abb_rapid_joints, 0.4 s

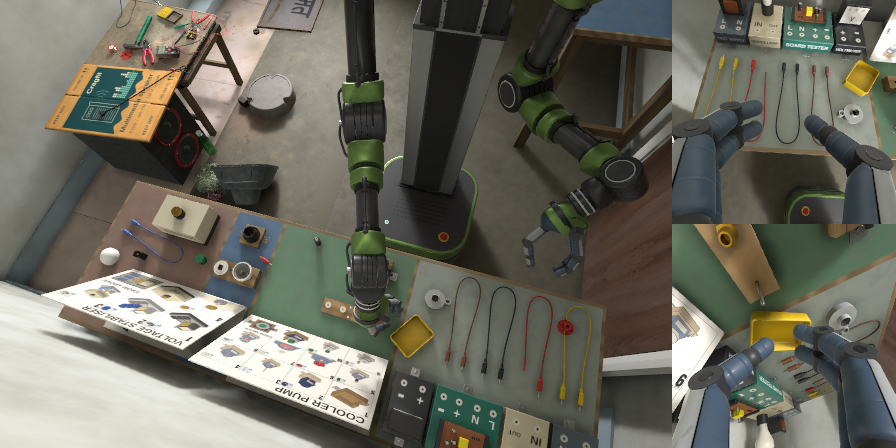R joints -18 34 51 -5 -52 -135, 681 23 907, -8 37 -93, -94 28 19, 18, tips 0 -18 145, 12 17 147, -12 17 147. L joints 37 -12 121 58 -98 50, 477 331 1029, 71 0 -70, 0 -100 0, 40, tips 0 29 145, 12 -28 146, -12 -28 146. Torso joints 744. Base. Camera 840 57 1912, -34 -23 -91, -32 94 -12
T_ROB_R: MoveAbsJ [-18.2,34.1,50.8,-5.3,-51.7,-134.8], vmax, fine, tool0;
T_ROB_R: g_MoveTo 18.3;
T_ROB_R: Set_thumb [0.0,-18.2,145.3];
T_ROB_R: Set_index [11.5,17.2,147.0];
T_ROB_R: Set_middle [-11.5,17.1,147.0];
T_ROB_L: MoveAbsJ [37.5,-11.7,120.8,58.1,-97.9,50.0], vmax, fine, tool0;
T_ROB_L: g_MoveTo 39.6;
T_ROB_L: Set_thumb [0.0,28.6,145.4];
T_ROB_L: Set_index [11.5,-28.1,146.3];
T_ROB_L: Set_middle [-11.5,-28.1,146.3];
Set_torso [743.7];
Set_base [0.0,0.0,0.0];

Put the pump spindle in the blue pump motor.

T_ROB_R: MoveAbsJ [-18.9,36.8,48.0,-9.6,-52.0,-149.6], vmax, fine, tool0;
T_ROB_R: Set_thumb [0.0,-18.5,145.2];
T_ROB_R: Set_index [11.5,17.1,147.0];
T_ROB_R: Set_middle [-11.5,17.0,147.0];
T_ROB_L: g_MoveTo 39.7;
T_ROB_L: Set_thumb [0.0,28.9,145.4];
T_ROB_L: Set_index [11.5,-28.4,146.3];
T_ROB_L: Set_middle [-11.5,-28.4,146.3];
Set_base [0.0,0.1,0.0];
